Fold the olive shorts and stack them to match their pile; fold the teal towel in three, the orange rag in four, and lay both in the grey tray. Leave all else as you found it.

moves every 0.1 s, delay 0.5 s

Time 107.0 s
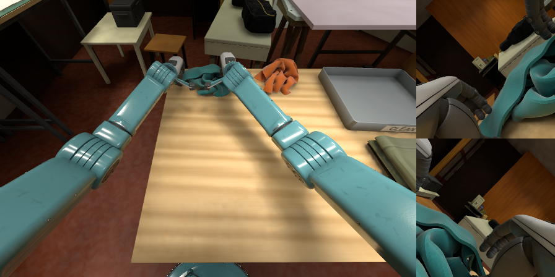C555 R516596400498584554497446584040t515520624i521574625m504575625e555573291 L472601399502589546497546411040t515480624i521426626m504425626e442575289 E500555

R500500501t500505500i500496500m500495500 Lt500495500i500506500m500506500
Ri500496500 Lt500495500i500506500m500506500
Rt500503500i500496500m500495500 L500499501t500495500i500506500m500506500
R500500500t500503500i500496500m500495500 Lt500496500i500506500m500506500
Ri500496500 Lt500496500i500506500m500506500
Rt500503500i500496500m500495500 Lt500495500i500506500m500506500
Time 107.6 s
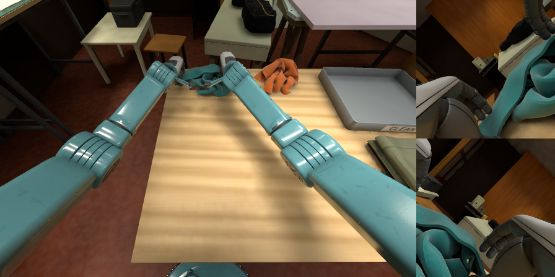C555 R516596400498584554497446584035t515522624i521572625m504572625e555573291 L472601400502589546497546411034t515478624i521429626m504429626e442574289 E500555

Rt500503500i500496500m500495500 Lt500495500i500506500m500506500
Rt500503500i500496500m500495500 Lt500495500i500507500m500506500
Rt500503500i500496500m500495500 Lt500495500i500507500m500506500
Rt500503500i500496500m500495500 Lt500495500i500507500m500506500
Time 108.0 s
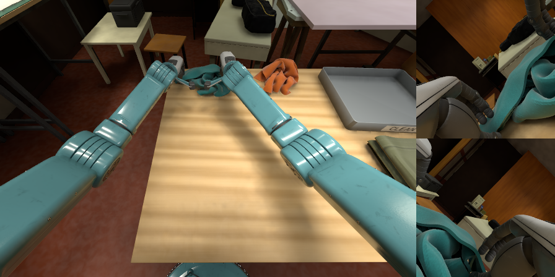C555 R516596401498584554497446584026t515526624i521567625m504566625e555573291 L472601400502589546497546412022t515473625i521436626m504436626e442574289 E500555

Rt500504500i500496500m500495500 Lt500495500i500507499m500506499
Rt500504500i500496500m500495500 Lt500494500i500508498m500506499
Rt500504500i500496500m500495500 Lt500493499m500506499
Rt500504500i500496500m500495500 Lt500496499i500505499m500504500
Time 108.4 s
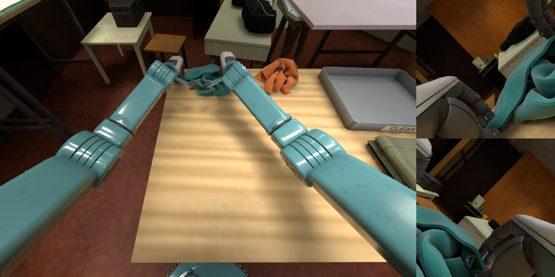C555 R516596401498584554497446584018t515529624i521563625m504561625e555573291 L472601400502589547497547412009t515467625i521444626m504443626e442574289 E500555

Rt500504500i500495500m500495500 Lt501483494i499512495m500506497
Rt500504500i500495500m500495500 Lt503470488i497520491m501510494
Rt500504500i500495500m500495500 Lt504461481i496525487m501513492
Rt500506500i500494500 Li496523488
